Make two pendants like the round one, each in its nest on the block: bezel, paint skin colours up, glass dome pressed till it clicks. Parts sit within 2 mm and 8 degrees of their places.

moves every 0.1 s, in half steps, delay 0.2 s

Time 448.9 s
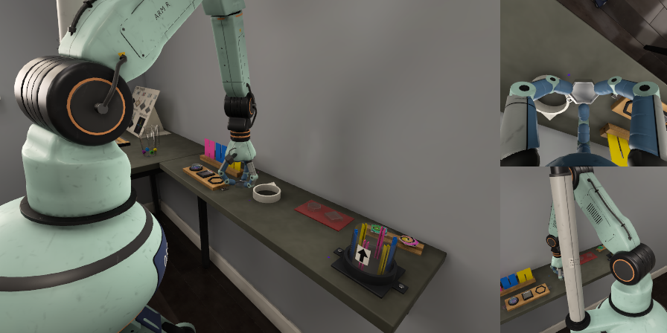C521 R490589444501600499430501571036t500474632i522513632m477513632e475449407

R434502580501456502500
R457510552501470502500
R477518525503484501500
R491524509503494501500
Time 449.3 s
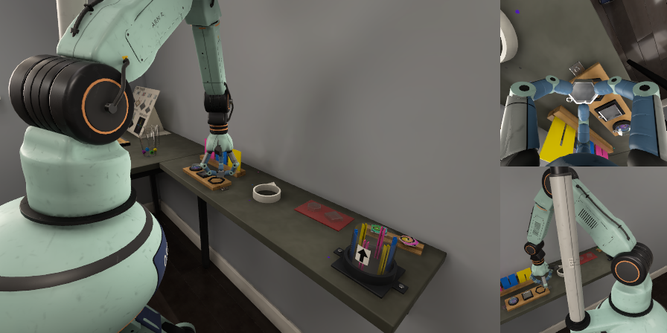C521 R471590465501600499408501539036t500474632i522513632m477513632e464455420

R499522503
R502514499
R502504499500500500500
R500500500
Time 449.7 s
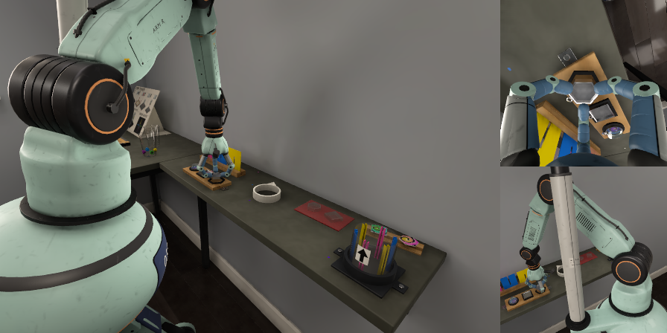C521 R469595467500600500406500534036t500474632i522513632m477513632e464458422

hold
hold
R500504500
R499506498
R500506500
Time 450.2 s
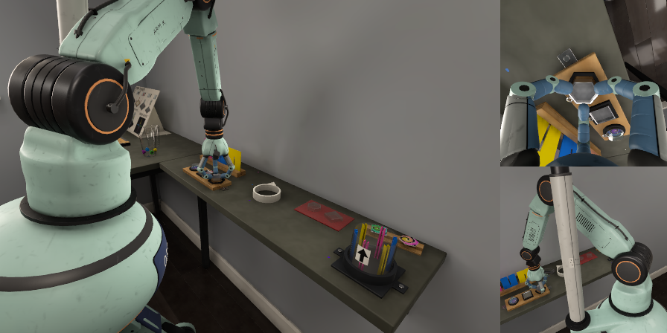C521 R469595467500600500406500534036t500474632i522513632m477513632e464458422

R500506500
R500506500
R500506500
R500506500
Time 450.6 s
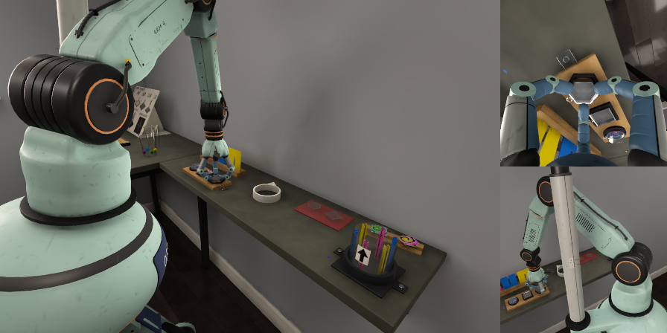C521 R469596467500600500406500534036t500474632i522513632m477513632e464459423

R500504500
hold
hold
Rt500503499i496498499m504498498
